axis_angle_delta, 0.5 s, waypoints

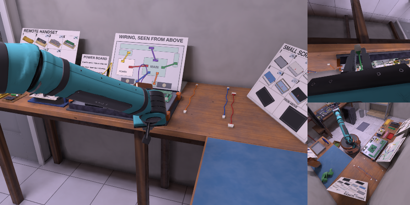R 647 -110 829, 56 37 -74, -55 83 0, 16. Base. Camera -105 -508 1347, 81 40 -44, 44 -90 -1

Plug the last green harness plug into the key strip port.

position: 1.5 0.2 4.6; rotation: -0.11 0.21 -0.97 16.5; gripper: 0.0
base: 0.0 0.0 0.0
